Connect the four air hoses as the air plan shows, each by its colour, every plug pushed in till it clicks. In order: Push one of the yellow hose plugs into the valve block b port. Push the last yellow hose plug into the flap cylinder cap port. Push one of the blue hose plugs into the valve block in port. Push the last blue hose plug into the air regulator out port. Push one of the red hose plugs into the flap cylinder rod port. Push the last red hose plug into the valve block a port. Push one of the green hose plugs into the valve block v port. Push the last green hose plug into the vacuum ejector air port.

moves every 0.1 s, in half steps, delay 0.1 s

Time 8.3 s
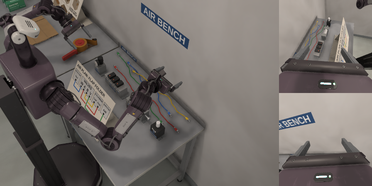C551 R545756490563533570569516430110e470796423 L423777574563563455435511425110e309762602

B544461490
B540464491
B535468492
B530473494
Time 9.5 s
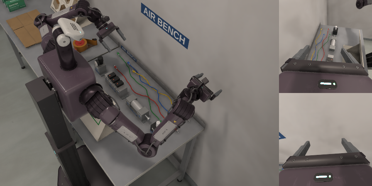C551 R588756478567533567566516427110e510796415 L469777568561563452432511428110e357762601

hold
hold
hold
hold
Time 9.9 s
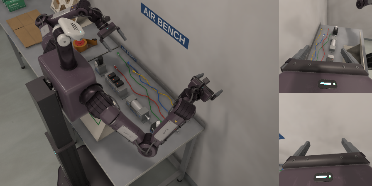C551 R589757479566533567566517427110e510796415 L471777568561563451431511428110e358762602

hold
E502503
E512521
E528550
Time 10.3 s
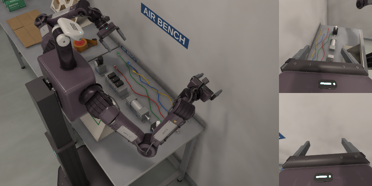C551 R588756479567533567566516427110e510796415 L470777568561563452432511428110e358762602

E542576
E546584
E538568
hold
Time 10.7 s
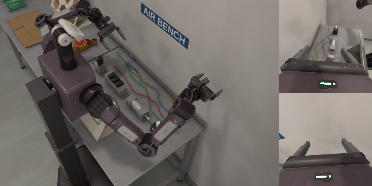C551 R589756479566533567566516427110e511796415 L470777568561563452432511428110e358762602

hold
hold
hold
hold
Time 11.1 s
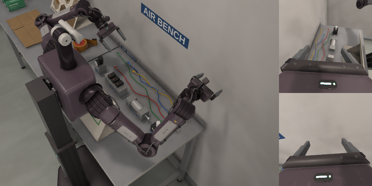C551 R589756479566533567566516427110e510796415 L470777568561563452432511428110e358762602

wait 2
R497502500499502502497 L499504502500496500495
R497508500e496494486 L503508505500490503480
R498514499496504505489e494492476 L506516511502480504500
R498522499495508509475e496488478 L512526516502472507460
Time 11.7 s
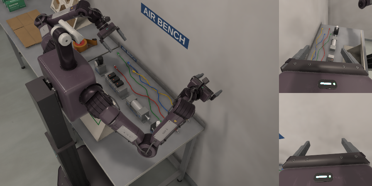C551 R589757479567534566565516426110e510796413 L471778569562563454434510425110e358762602

R499532502494510510500e495484472 L516536524502462510464
R500542503491512513476e495476463 L520542528501454511460
R502550504490516518500e497464458 L522546530499450513469
R502556504490518520476e500452455 L522548533499448513468
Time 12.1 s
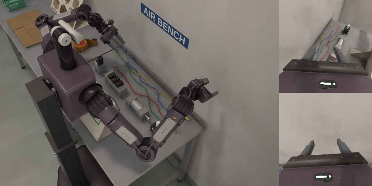C551 R589765479568543559558517420071e509792407 L475786574568568473457507410059e359764602

R500566506491520522500e505444461 L521550534498448511500
R498568506493520523481e510444474 L518550534495448512491e547522510
R496568507495522524500e516450490 L512554535495446512500e546504511
R493568508495524524492e522466509 L509554535495446512500e546492511
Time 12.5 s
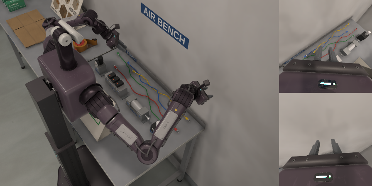C551 R590779481567558545542520411034e510780398 L480797582566575498495501400021e368770604

R489570509496524523500e523482523 L508556536494446510500e550488512
R488570514499524523500e523494528 L505556537492448509500e549484511
R487570515500526521500e523500531 L504556535493448508500e550484509
R484568515501528520500e522500533 L505556534492446506500e559482506
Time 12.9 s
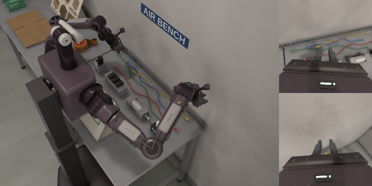C551 R589796483563572531520523405026e514775401 L483810590556580519536497407021e378767607

R481568515503528518500e519502533 L505556534489448506500e560484505
R481568518505528518497e518504531 L505556534489448506500e561486503
R481568518505528518497e516502533 L504556535489448504500e561486500
R481568518507528517500e515502532 L505554534490448502500e558486498
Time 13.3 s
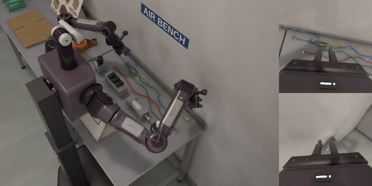C551 R586811487557580520495527404026e518774407 L485823598541585533570494429021e391763608

R481566518507526517500e515502532 L505554531489448501500e559488493
R483566517507528517500e517504536 L503554530489448501500e557488489
R483566520505528515500e516510543 L503550524492448501500e563488486
R484566521504528514500e514510547 L504546517494446500500e572488481
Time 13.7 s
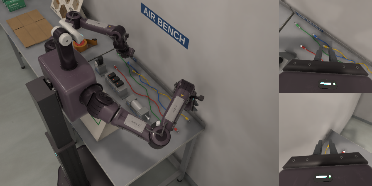C551 R582827491549586512471529409023e521775414 L486836605525589539592490463021e403760606

R487564521502528515500e512516553 L505544510496446502500e579490476
R487564521502528515500e510524559 L505542504496446505500e582492468
R484564521500528516500 L502542501496448505500e582492461
R486562522500530516500 L501540498496446505500e582488455
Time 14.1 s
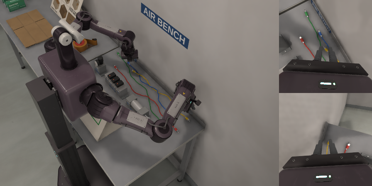C551 R580842496540591504448526419023e523778424 L488847608506591541600492504021e419758601

R487558523501528514500 L501538498496446505500e579498450
R487554521499526513500 L503536500497448503500e569514449
R488546516501522511500 L501538498496448502500e556532451
R491538516502520510500 L503538497494450500500e548548452
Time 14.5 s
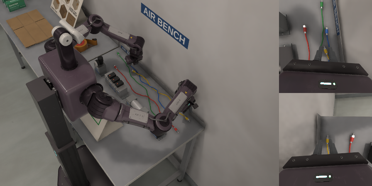C551 R578856501529596496429519432023e524783437 L489856608486592537590496544021e435757591

R492532512502516507500 L500532497496458502500e544548450
R492522509500512506500 L497524497496468502500e541534453
R493514505502508504500 L498514496497480500500e526520464
R495506503502504501500 L498508499498488499500e521516473
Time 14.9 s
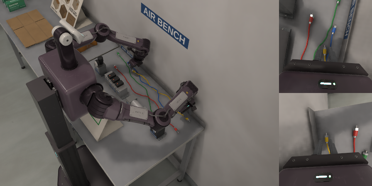C551 R577864504522597493420514442023e523786445 L490864607473593527570500571021e443765582

R496502502 L496502499500494500500
hold
R497496500500500500500
hold
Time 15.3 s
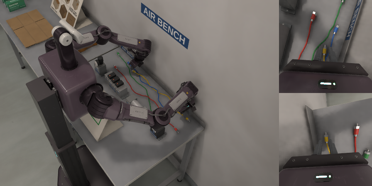C551 R576865504521597493419514444023e523786446 L490865607472593525566500575021e445766579

hold
hold
L493498499
L490498499
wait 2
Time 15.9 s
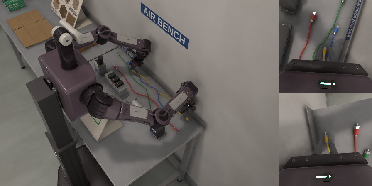C551 R576865504521597493419514444023e523786446 L490865607472593525566500575021e445766580

R496502499 L496500499
R496506499 L494506498
R497514500 L494516498
R497522500 L494522498
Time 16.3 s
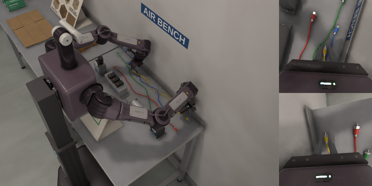C551 R576866504521597493419514444023e523786446 L490866607472593525566500575021e445767580

R497524497 L493524499
R500522497 L490522502
R498514499 L490516502
R498508499 L492510501500502497500
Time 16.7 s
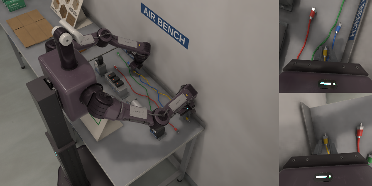C551 R577872504521598493419514444023e522788447 L489871607472593525566500575021e446770578

R497502500 L498504496492502491500
L506502490485500484500
L509502487480500480500
L509500487483500480500
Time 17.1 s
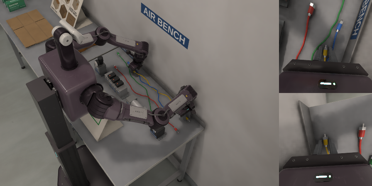C551 R577873504521597493419514444023e522788447 L490873606478596520566500575021e442770583

L505498491489500488500
hold
hold
hold
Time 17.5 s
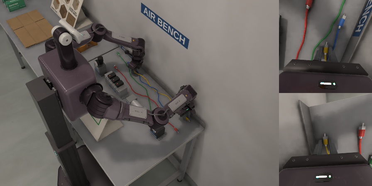C551 R577873504521597493419514444023e522788447 L492873605487598511566500575021e437768588

hold
hold
L498498499
R497496497500498500478 L501498498501502498479
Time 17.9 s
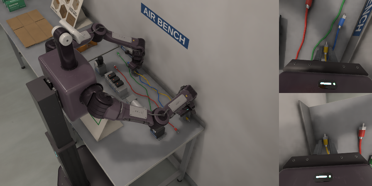C551 R577873504521597493419514444023e522788447 L492873605487598511566500575021e437768588

hold
hold
R497498500
hold
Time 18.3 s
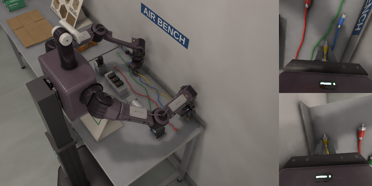C551 R577872504522597494419514443015e522788447 L493873604487598512567500574016e437768588

hold
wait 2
L498498499
L500498500
hold
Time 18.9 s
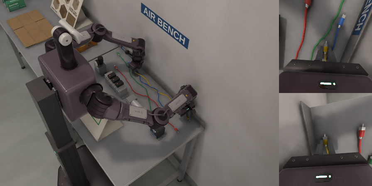C551 R577872504522597494419514443014e522788447 L493873604487598512567500574016e437769588

hold
hold
R498498499500500500500
hold
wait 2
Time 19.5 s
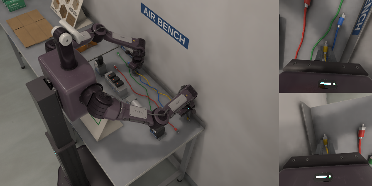C551 R577872504521597494419514443014e522788447 L493873605487598512567500574016e437769588

R496498499500500500514
R496498499500500500506
hold
hold
hold
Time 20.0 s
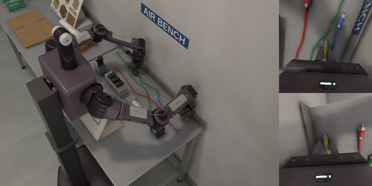C551 R577872504521597494419514443028e522788447 L493873605487598512567500574016e437769588

hold
hold
R496502499
R496508499
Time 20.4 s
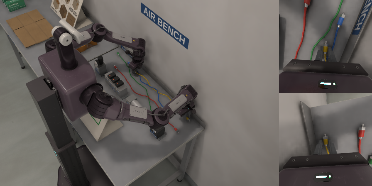C551 R577872504521597494419514443020e522788447 L493873605487598512567500574016e437769588

R496508499
hold
R496502499
R496502499500500500480
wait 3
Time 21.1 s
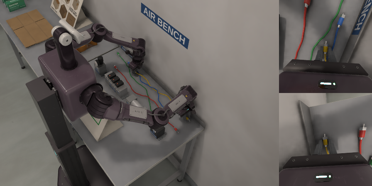C551 R577873504521597494419514443020e522788447 L493873605487598512567500574016e437769588

hold
hold
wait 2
R497494500 L498492499498502499500
R497484500502498501500 L500480503498506499500
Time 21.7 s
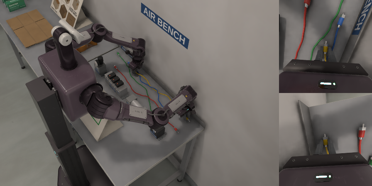C551 R577873504521598493419514443016e522788447 L493873605487598512567500574016e437769588

R497464500 L502462507500510497500
R497444500503496500500 L502446507501512496500
R496428499504494501500 L503432508500514494500
R494420500505494504500 L503422508498516493500
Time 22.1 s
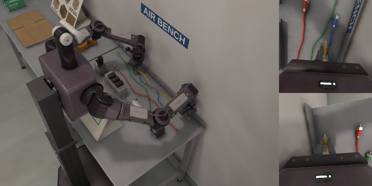C551 R577866504521598495420514441016e523786445 L494866606490599513572498569016e434764591

R497418503502492504500e520450502 L503418508498518493500e485450514
R496418505503492503500e527424500 L503420508498516496500e492442506
R496426502503494503500e523422499 L502430507497514497500e496452502
R496440499502496504500e516434500 L500442503498512499500e497458500
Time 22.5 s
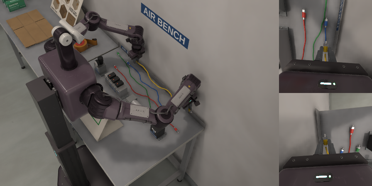C551 R577849505519598499423515437016e527775442 L496848608497599512580495559016e429752596

R497458497e509456505 L499458502498508499500e501470496
R498474499502498501500e505476507 L499474502498504499500e504482495
R497488500 L497488500
hold
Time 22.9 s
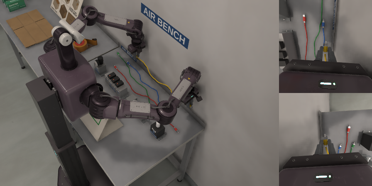C551 R577839505517599501425514436016e529765440 L497839609499599511584495554016e427744596

hold
R487496497500496500500 L488496495500504500500
R475492492500492503500e501492493 L478494489498508499500
R458484484502484504500e499482470 L461488481497514497500
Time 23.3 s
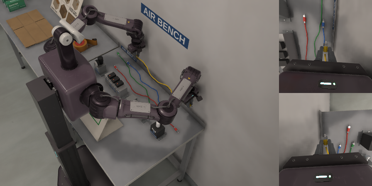C551 R576839505517599501426514435016e529764439 L496838608499599511585495553016e427743596

R438480477503476508500e497482455 L443484474494522498500
R416480469504468511500e494478444 L424482462489532498500
R400480463502462513500e490470441 L409484455487538499500
R392486459501458514500e488460441 L401490453487540499500
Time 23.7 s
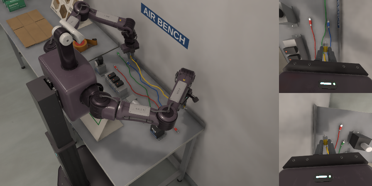C551 R563835500511599506438512423016e528760428 L485835603502600507593495538016e413740603

R387494456500454516500e485458447 L396498451486544501500
R384500457500454516500 L393504449485544502500
R385506458498456517500 L395506447485544502500
R385512455495456517500 L395510447486546504500
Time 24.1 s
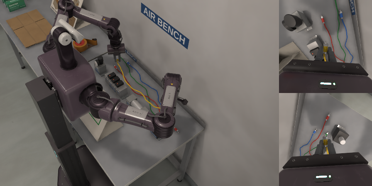C551 R539833490499600508466507406016e524753414 L462834592503600496600497506016e391740607

R390510459495456514500 L399512448488544505500
R399516470495458514500 L415518452488540505500
R411524483495462514500e510446528 L433524458489538506500e479508497
R428534503497466513500 L458534463489534506500e507502501
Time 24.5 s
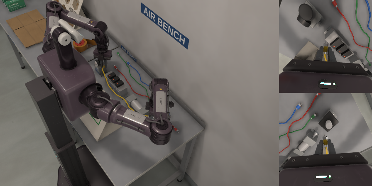C551 R514837482485599502498502400016e522755409 L441837580498599486596498473016e375744607

R439542515497468513500 L482542469492530506500
R451546532498474511500 L501546472495524503500
R463546542498478509500 L514546472496522502500
R463538545500480503500 L518538470500520500500
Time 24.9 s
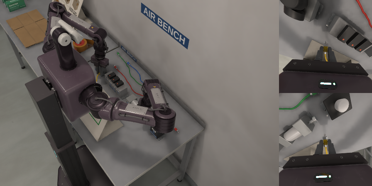C551 R501846486476597495521500402016e527750422 L436846573490598481587500451016e380746607

R461530548503480497500 L521528470503518497500
R459518549504482493500 L519516469505518494500
R459508552505484488500 L519510469509518492500
R459504552506482487500 L522504469511518491500
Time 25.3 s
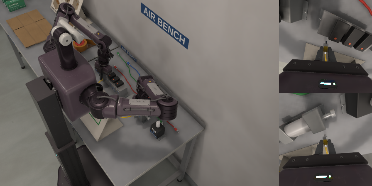C551 R493853497478597492536500407016e530753440 L440853567488598484579500439016e392748608

R459502552506482487500e494498583 L522502469512516489500
R459502552509484487500e490496579 L522502469512516489500
R459502552509484487500 L521502470511516488500
R462506549509484487500 L521506470511516488500
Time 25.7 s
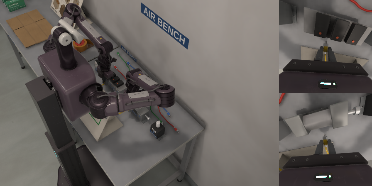C551 R484854509489599494548500412016e528753458 L445854560494600494570500428016e402747606

R466512545509486484500 L519510472512514486500
R471518536513490482500 L515518476513512485500
R479526527513492482500 L510528482513508482500
R487530515512494484500 L506530490513504482500
